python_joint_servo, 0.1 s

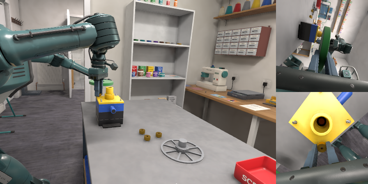R joints 106 4 -101 86 -73 82 120, 424 59 126, 0 -1 -100, -66 -75 1, 23. L joints 85 48 -120 44 16 106 154, 504 303 140, -15 -99 1, 1 1 100, 16. Torso joints 365. Base. Camera 203 -714 323, 48 85 -22, 88 -48 6
right.servo_j([1.844, 0.063, -1.757, 1.493, -1.283, 1.437, 2.101])
right.gripper.move(0.023)
left.servo_j([1.480, 0.846, -2.094, 0.772, 0.281, 1.842, 2.692])
left.gripper.move(0.016)
torso.move(0.365)
base.move(0.000, 0.000, 0.000)

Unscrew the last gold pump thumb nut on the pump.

right.servo_j([1.809, 0.066, -1.716, 1.487, -1.318, 1.477, 1.576])
right.gripper.move(0.000)
left.servo_j([1.479, 0.845, -2.094, 0.771, 0.282, 1.843, 2.692])
left.gripper.move(0.013)
